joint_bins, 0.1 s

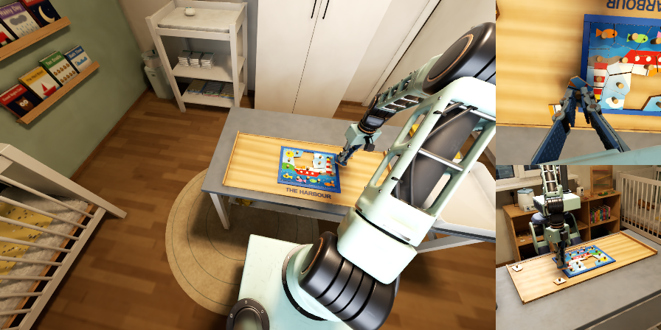R joints 25 48 8 91 -9 42 -33, 544 -184 74, 0 0 -100, -33 94 0, 12. Torso joints 363. Base. Camera -11 148 727, 54 11 -83, 20 -98 0

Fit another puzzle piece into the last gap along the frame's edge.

115 125 119 132 136 125 164 0 128 128 128 128
